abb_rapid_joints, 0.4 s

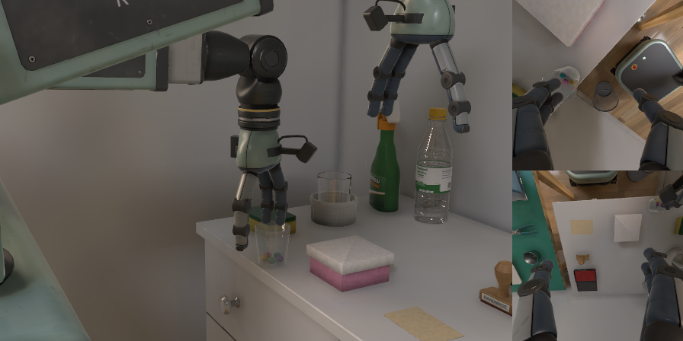R joints -18 104 217 0 -104 -72, 637 23 260, 0 0 -100, 0 100 0, 126, tips 0 -75 146, 12 74 147, -12 74 147. L joints 3 87 32 0 -87 37, 500 191 79, 0 0 -100, -77 -64 0, 104, tips 0 61 145, 12 -60 146, -12 -60 146. Torso joints 641. Camera 83 -589 373, 45 86 -23, 88 -47 0
T_ROB_R: MoveAbsJ [-18.1,103.9,216.7,0.0,-103.9,-71.8], vmax, fine, tool0;
T_ROB_R: g_MoveTo 126.1;
T_ROB_R: Set_thumb [0.0,-74.9,145.6];
T_ROB_R: Set_index [11.5,73.6,146.7];
T_ROB_R: Set_middle [-11.5,73.6,146.8];
T_ROB_L: MoveAbsJ [2.8,86.5,31.6,0.2,-86.6,37.0], vmax, fine, tool0;
T_ROB_L: g_MoveTo 104.1;
T_ROB_L: Set_thumb [0.0,61.4,145.3];
T_ROB_L: Set_index [11.5,-60.1,146.5];
T_ROB_L: Set_middle [-11.5,-59.6,146.3];
Set_torso [641.5];

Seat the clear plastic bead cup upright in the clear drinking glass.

T_ROB_L: MoveAbsJ [2.8,83.2,32.9,0.2,-83.2,37.0], vmax, fine, tool0;
T_ROB_L: g_MoveTo 104.4;
T_ROB_L: Set_thumb [0.0,61.7,145.4];
T_ROB_L: Set_index [11.5,-60.4,146.4];
T_ROB_L: Set_middle [-11.5,-60.1,146.7];
